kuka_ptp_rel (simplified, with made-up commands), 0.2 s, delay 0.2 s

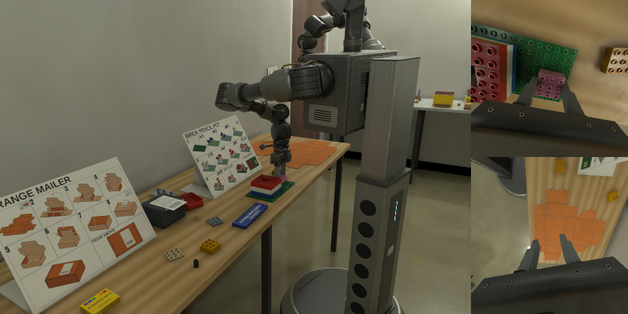R joints 137 35 -114 126 -72 33 57, 419 -238 399, 0 0 -100, 86 51 0, 40. L joints 80 4 -120 124 -70 -25 42, 306 89 40, 0 0 -100, 24 -97 0, 46. Torso joints 762. Base. Camera -629 1229 633, 69 -64 -32, -69 -73 -3

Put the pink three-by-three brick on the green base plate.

L: PTP_REL {A1 -0.46, A2 0.00, A3 -0.21, A4 -0.51, A5 0.19, A6 -0.35, A7 -0.47}
L: GRIP(36.9)
